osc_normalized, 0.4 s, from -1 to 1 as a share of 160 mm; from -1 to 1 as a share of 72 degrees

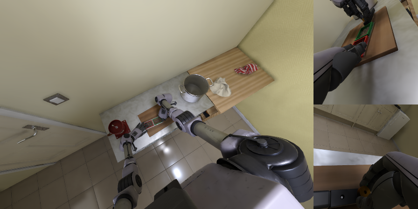R 378 -221 49, 0 0 -100, -72 70 0, 17, tips 15 31 124, 22 63 125, 5 63 125, -11 40 63, -27 38 56. L 373 45 -8, 7 -14 -99, -38 91 -15, 29, tips 55 -104 74, 30 -143 97, 5 -153 102, -20 -144 97, -44 -120 88. Base. Head -32 69. Camera 208 -30 1006, 31 -19 -93, -53 -85 0

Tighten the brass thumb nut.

[-0.001, 0.002, 0.006, -0.003, 0.001, -0.316, 0.95, 0.000, 0.000, 0.000, 0.000, -0.009, -0.004, 0.000, 0.000, 0.000, 0.000, 0.000, -0.019, 0.000, 0.000, -0.010, 0.000, 0.000, 0.000, 0.000, 0.000, 0.000, 0.71, 0.000, 0.000, 0.000, 0.000, 0.000, 0.000, 0.000, 0.000, 0.000, 0.000, 0.000, 0.000, 0.000, 0.000, 0.000, 0.000, 0.000, 0.000, 0.000, 0.000]
